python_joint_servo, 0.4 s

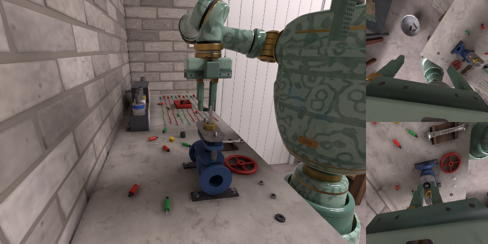R joints 113 31 -94 103 -114 108 -33, 481 -110 198, 0 0 -100, -94 34 0, 18. L joints 133 39 -99 86 162 -131 95, 513 231 356, 0 0 -100, 0 -100 0, 110. Torso joints 268. Base. Camera 771 288 334, -45 -82 -35, -88 48 0
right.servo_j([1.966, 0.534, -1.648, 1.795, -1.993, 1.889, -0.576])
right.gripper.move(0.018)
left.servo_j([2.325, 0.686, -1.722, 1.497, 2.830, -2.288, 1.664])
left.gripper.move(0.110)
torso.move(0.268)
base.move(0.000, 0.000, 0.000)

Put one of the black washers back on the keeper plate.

right.servo_j([1.953, 0.535, -1.654, 1.797, -2.001, 1.876, -0.569])
right.gripper.move(0.008)
left.servo_j([2.325, 0.686, -1.722, 1.496, 2.830, -2.288, 1.663])
